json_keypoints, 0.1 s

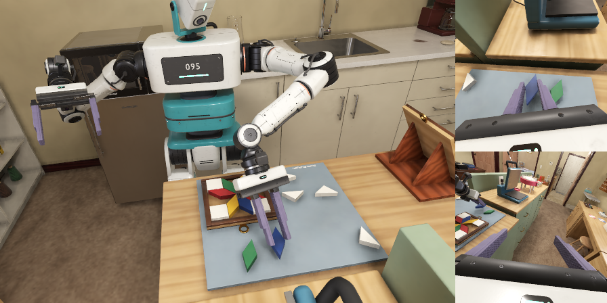R 433 -322 269, 84 31 -44, 40 -91 11, 128. L 662 202 69, 62 22 -75, 34 -94 0, 34. Base. Camera 1144 90 669, -82 1 -57, 5 100 -6
{"right": {"points": [331.9, -359.5, 321.9, 403.7, -254.5, 261.2, 462.2, -389.5, 277.4]}, "left": {"points": [587.3, 175.7, 159.0, 670.7, 176.9, 68.7, 652.6, 227.5, 68.6]}, "base": [0.0, 0.0, 0.000]}

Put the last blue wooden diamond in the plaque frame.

{"right": {"points": [331.8, -359.3, 322.1, 403.6, -254.3, 261.4, 462.1, -389.3, 277.6]}, "left": {"points": [570.0, 169.5, 181.0, 652.4, 165.6, 90.7, 640.7, 212.0, 90.6]}, "base": [-0.2, 0.0, 0.000]}
